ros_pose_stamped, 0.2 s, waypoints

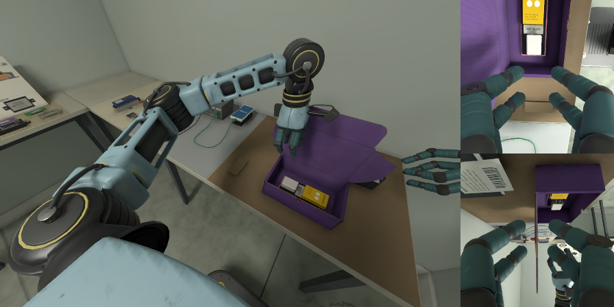R 580 -204 198, 1 75 -66, -100 1 0, 26, tips 19 -21 131, 19 21 131, -19 21 131, -19 -21 131. L 491 86 204, 3 -16 -99, -100 -1 -3, 30, tips 19 23 131, 19 -23 131, -19 -23 131, -19 23 131. Base. Camera 121 45 510, 58 39 -72, 56 -83 0
right_pose: {position: {x: 0.5797, y: -0.2043, z: 0.1981}, orientation: {x: -0.640, y: 0.648, z: 0.291, w: 0.292}}
right_gripper: {position: 0.0256}
right_thumb: {thumb_x: 0.0186, thumb_y: -0.0208, thumb_z: 0.1311}
right_index: {index_x: 0.0186, index_y: 0.0211, index_z: 0.1311}
right_middle: {middle_x: -0.0186, middle_y: 0.0211, middle_z: 0.1311}
right_ring: {ring_x: -0.0186, ring_y: -0.0211, ring_z: 0.1311}
left_pose: {position: {x: 0.4910, y: 0.0858, z: 0.2043}, orientation: {x: 0.708, y: -0.701, z: 0.068, w: 0.047}}
left_gripper: {position: 0.0304}
left_thumb: {thumb_x: 0.0186, thumb_y: 0.0234, thumb_z: 0.1306}
left_index: {index_x: 0.0186, index_y: -0.0232, index_z: 0.1309}
left_middle: {middle_x: -0.0186, middle_y: -0.0232, middle_z: 0.1308}
left_ring: {ring_x: -0.0186, ring_y: 0.0233, ring_z: 0.1306}
base: {forward: 0.0000, left: 0.0000, turn_left: 0.000}

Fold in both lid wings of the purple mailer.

right_pose: {position: {x: 0.5838, y: -0.1856, z: 0.1856}, orientation: {x: -0.638, y: 0.643, z: 0.298, w: 0.300}}
right_gripper: {position: 0.0261}
right_thumb: {thumb_x: 0.0186, thumb_y: -0.0216, thumb_z: 0.1309}
right_index: {index_x: 0.0186, index_y: 0.0212, index_z: 0.1315}
right_middle: {middle_x: -0.0186, middle_y: 0.0212, middle_z: 0.1315}
right_ring: {ring_x: -0.0186, ring_y: -0.0212, ring_z: 0.1315}
left_pose: {position: {x: 0.5243, y: 0.1475, z: 0.2371}, orientation: {x: 0.705, y: -0.697, z: 0.100, w: 0.084}}
left_gripper: {position: 0.0238}
left_thumb: {thumb_x: 0.0186, thumb_y: 0.0224, thumb_z: 0.1306}
left_index: {index_x: 0.0186, index_y: -0.0212, index_z: 0.1309}
left_middle: {middle_x: -0.0186, middle_y: -0.0212, middle_z: 0.1308}
left_ring: {ring_x: -0.0186, ring_y: 0.0223, ring_z: 0.1306}
base: {forward: 0.0002, left: 0.0001, turn_left: 0.000}
